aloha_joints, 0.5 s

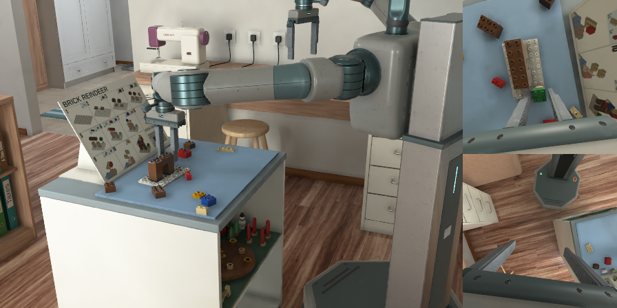R joints 117 33 -89 109 -63 97 -102, 508 -126 329, 0 0 -100, 0 100 0, 128. L joints 92 64 -101 94 90 -81 -44, 598 474 49, 0 0 -100, 96 28 0, 44. Torso joints 590. Camera -720 1439 685, 67 -64 -36, -70 -72 -2
[1.601, 1.113, -1.758, 1.638, 1.565, -1.406, -0.765, 0.35, 2.042, 0.580, -1.558, 1.911, -1.108, 1.690, -1.780, 1.00, 0.590]

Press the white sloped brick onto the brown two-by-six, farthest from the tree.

[1.637, 1.119, -1.736, 1.645, 1.585, -1.458, -0.842, 0.35, 2.042, 0.581, -1.558, 1.913, -1.108, 1.689, -1.779, 1.00, 0.590]
